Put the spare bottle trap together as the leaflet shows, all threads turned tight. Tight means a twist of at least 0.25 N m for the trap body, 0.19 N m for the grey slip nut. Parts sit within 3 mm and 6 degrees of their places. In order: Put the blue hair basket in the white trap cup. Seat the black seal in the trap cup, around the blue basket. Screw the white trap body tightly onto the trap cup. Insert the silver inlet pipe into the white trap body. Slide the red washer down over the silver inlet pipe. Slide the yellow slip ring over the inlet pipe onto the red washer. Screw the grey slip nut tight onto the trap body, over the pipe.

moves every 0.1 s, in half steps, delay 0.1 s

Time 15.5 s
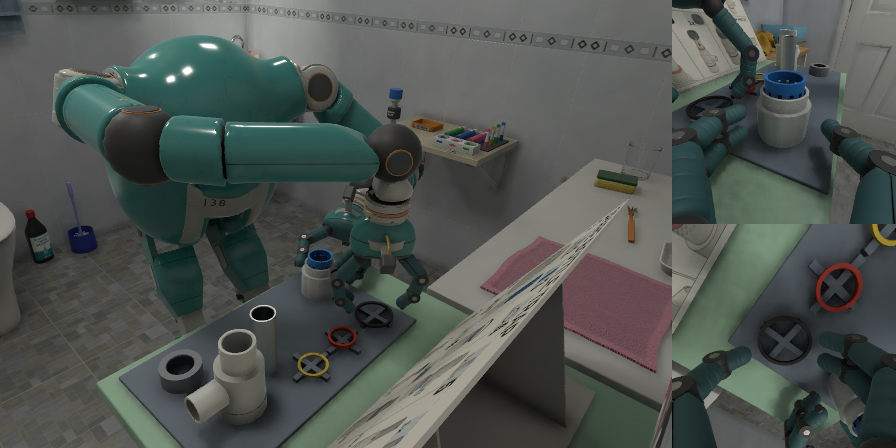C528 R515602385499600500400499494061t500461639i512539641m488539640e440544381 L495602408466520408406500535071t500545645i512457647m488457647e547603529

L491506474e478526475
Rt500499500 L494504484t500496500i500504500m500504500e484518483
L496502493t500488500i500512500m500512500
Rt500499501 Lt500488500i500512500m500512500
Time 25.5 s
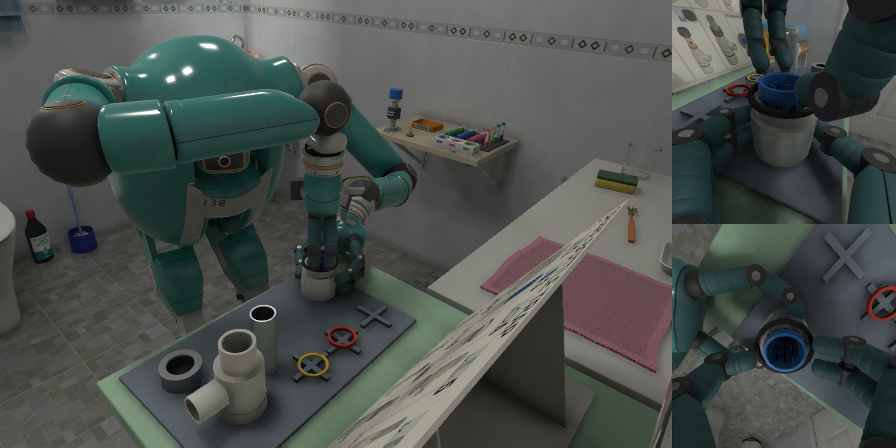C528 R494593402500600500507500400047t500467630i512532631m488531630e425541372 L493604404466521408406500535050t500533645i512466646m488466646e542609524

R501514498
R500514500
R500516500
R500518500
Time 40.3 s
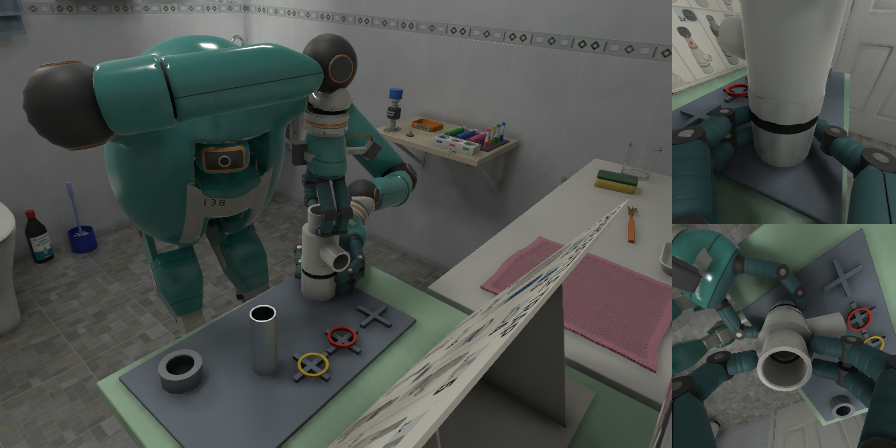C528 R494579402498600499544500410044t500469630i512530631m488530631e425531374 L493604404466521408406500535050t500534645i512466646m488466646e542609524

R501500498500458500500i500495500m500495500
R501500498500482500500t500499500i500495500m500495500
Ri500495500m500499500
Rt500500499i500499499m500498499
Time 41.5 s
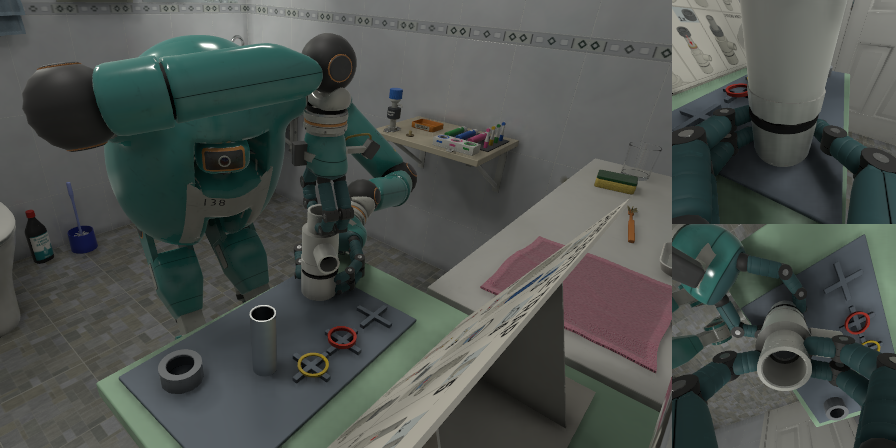C528 R494579402498600499532500405033t500474629i512524630m488524631e425531374 L493604404466521408406500535050t500534645i512466646m488466646e542609524

R500500500501606502500t500509496i500492497e497482503
R500500500501606502500
R500500500499608502500
R500500500499608502500
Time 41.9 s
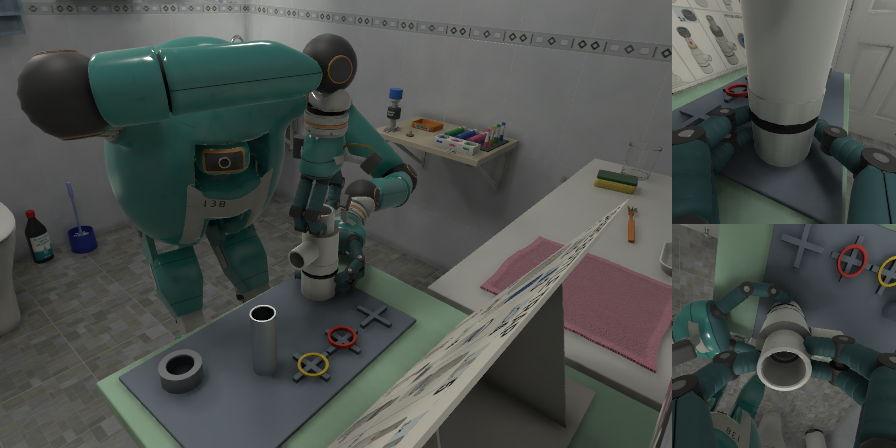C528 R494579402498600501455500411033t500474629i512524630m488524631e425528375 L493604404466520408406500535050t500534645i512467646m488466646e543609524

R500500500501606502500m500491497
R500500500502606501500t500510496
R502500501502608501500i500491497e493482502
R499500502501606502500m500491496
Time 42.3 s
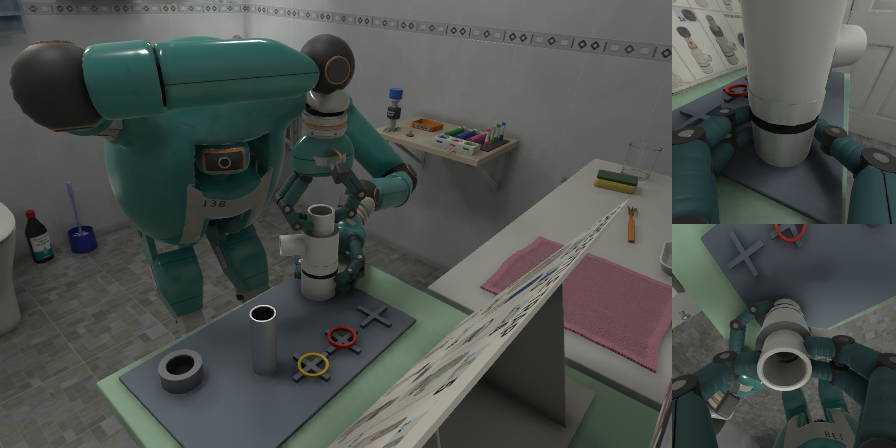C528 R494579402500600502405500470033t500474629i512524630m488524631e423526375 L493604404466521408406500535050t500534645i512467646m488466646e543609524

R502500501501606502500
R500500500499606502500
R500500500499606502500
R502500501501608502500e498476508
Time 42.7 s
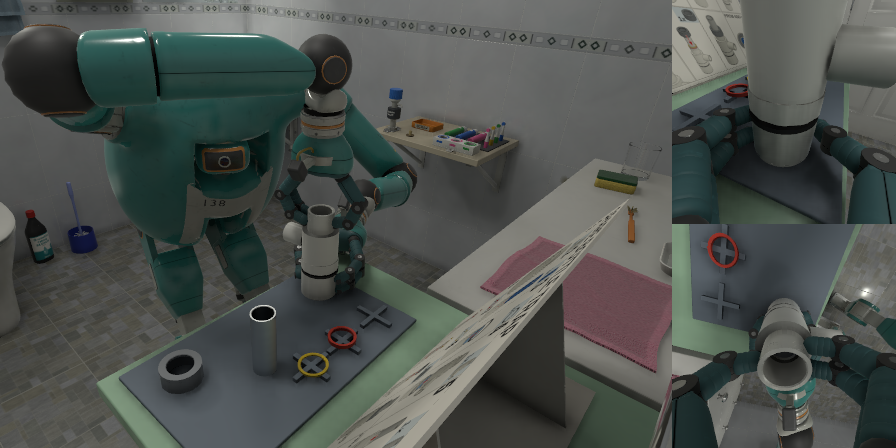C528 R494579402501600501411500546033t500474629i512524631m488524631e422522375 L493604404466520408406500535050t500534645i512467646m488466646e543609524

R501500502501608502500
R500500500501606502500
R500500500501606502500
R500500500501606502500
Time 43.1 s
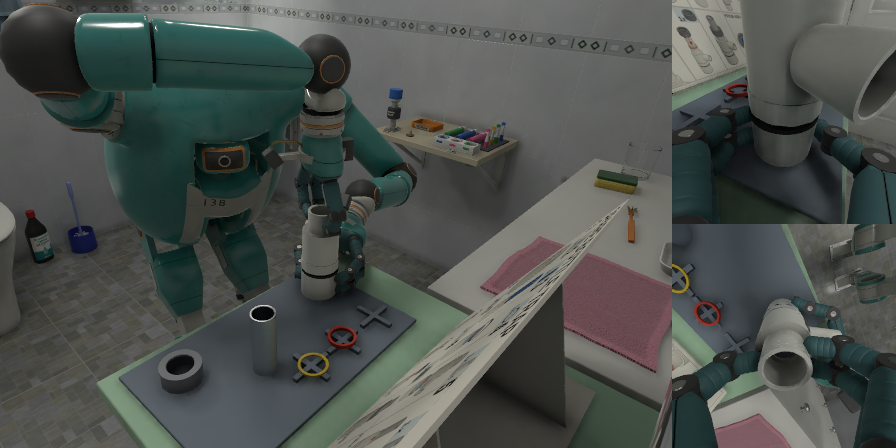C528 R494579402502600501471500596033t500474629i512524631m488524631e422518377 L493604404466520408406500535050t500534645i512467646m488466646e543609524

R501500502499606502500
R501500502499606502500
R502500501502606501500e500474513
R502500501502600501500t500507497i500493497m500493497
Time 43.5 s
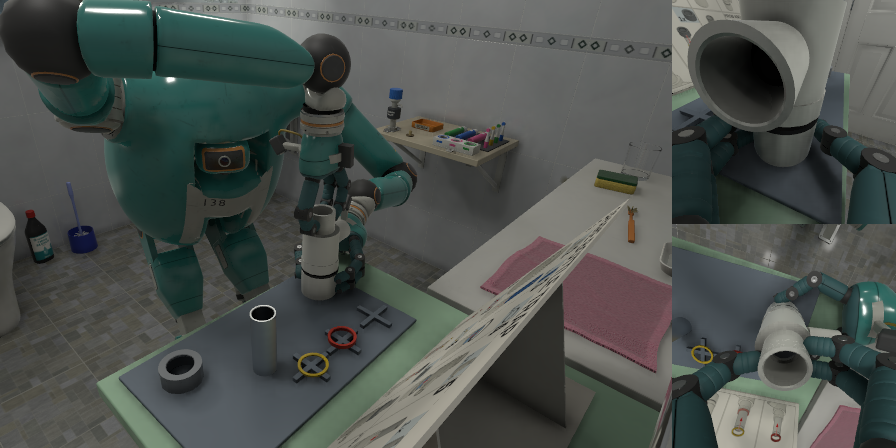C528 R494579402502600498547501588033t500474629i512524631m488524631e422514379 L493603404466520408406500535050t500534645i512467646m488466646e543609524

R502500501502560501500t500502499i500498499m500497499
R500500500502510501500t500499500i500501500m500501500
R501500498501456498500t500498500i500503500m500502500
R500500500499416498500t500497500i500504500m500504500
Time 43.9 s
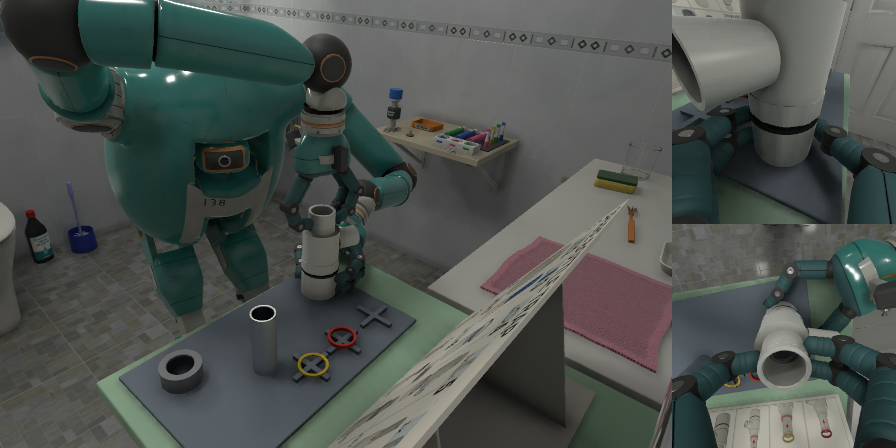C528 R494579402501600499571500570035t500472629i512525631m488524631e422511380 L493604404466520408406500535050t500534645i512467646m488466646e542609524

R500502500499400498500t500496500i500505500m500505500
R501500498499396498500t500496500m500505500
R501500498500396500500t500497501
R501500498500396500500t500500501e502516494
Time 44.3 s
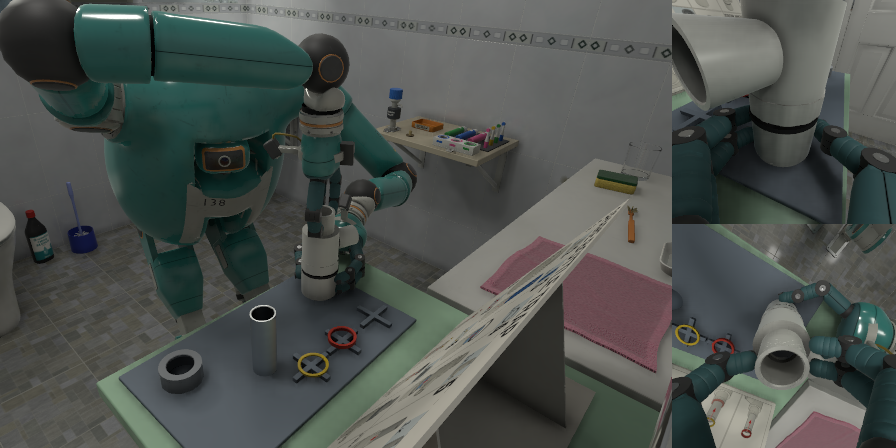C528 R494579402502600500505500600044t500468629i512529631m488530631e421515378 L493604404466521408406500535050t500534645i512467646m488466646e542609524

R500502500499396498500
R500500500499396498500
R498500499499396498500
R500502500501396498500
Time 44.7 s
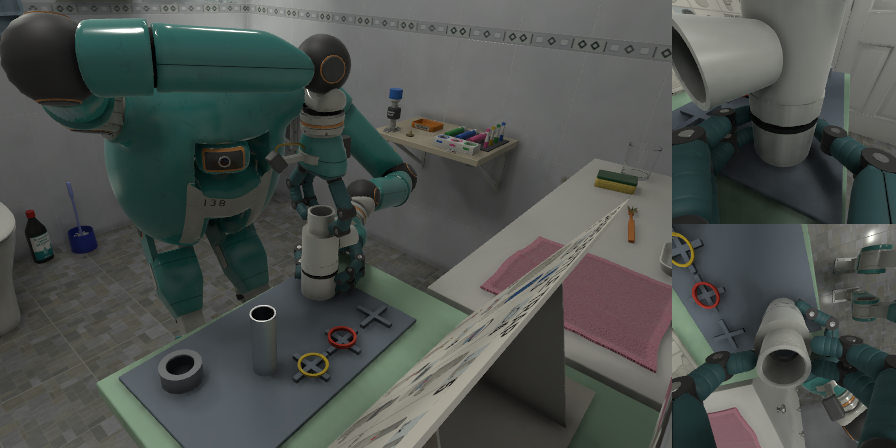C528 R494579402502600501434500575045t500468630i512530631m488531631e422519376 L493604404466521408406500535050t500534645i512467646m488466646e542609524

R500500500501396498500e503512497
R500500500499396498500
R500500500499396498500
R500502500499396498500
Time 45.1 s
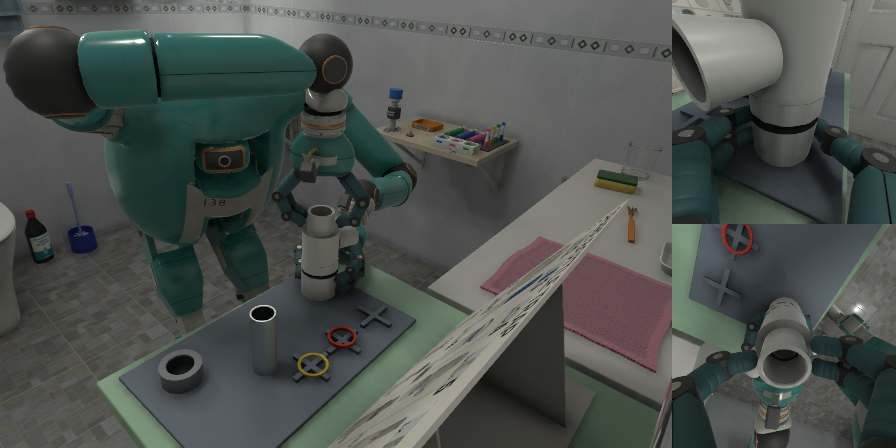C528 R494579402500600502400500507045t500469630i512530631m488531631e422523375 L493604404466521408406500535050t500534645i512467646m488466646e542609524

R501500498499396498500
R500500500501396498500
R500502500501396498500e506510500
R500502500499396498500
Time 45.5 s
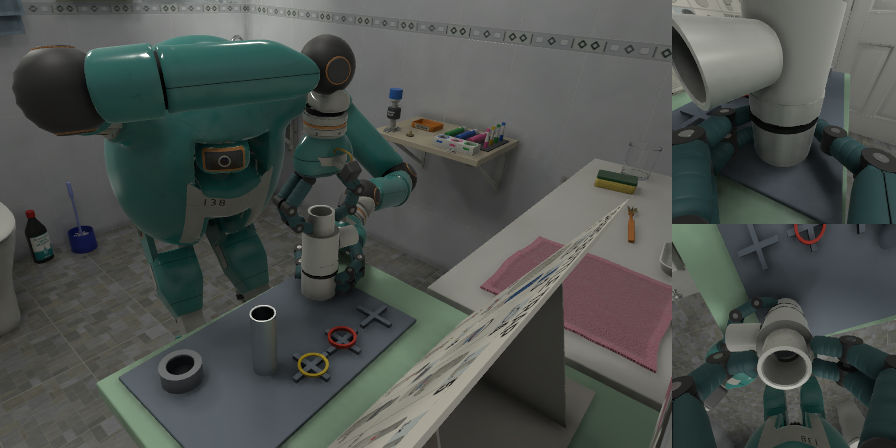C528 R494579402499600502423500436045t500469630i512530631m488531631e424527375 L493604404466521408406500535050t500534645i512467646m488466646e542609524

R498500499499396498500
R498500499499396498500
R501500498499396498500
R501500498501396498500
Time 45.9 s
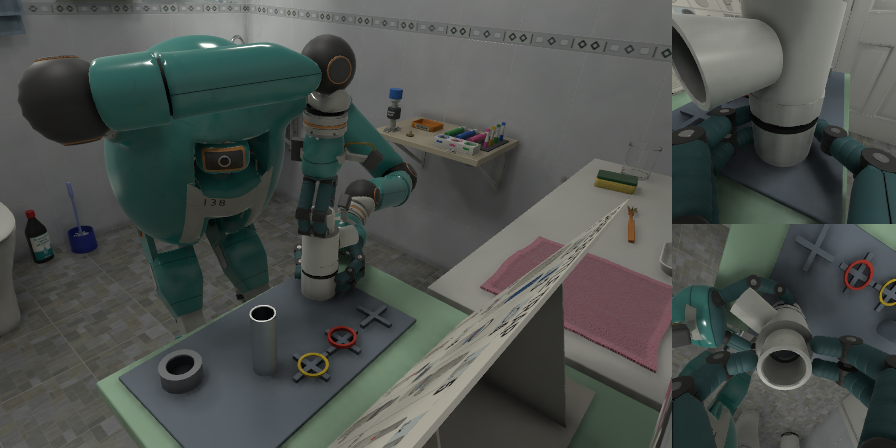C528 R493579402498600500491500400045t500469630i512530631m488531631e425529374 L493604404466521408406500535050t500534645i512467646m488466646e542609524

R501500498501396498500e502508499
R500500500499400498500t500506500i500495500m500495500
R500502500498428499500
R500502500500458500500t500506500i500495500m500494500
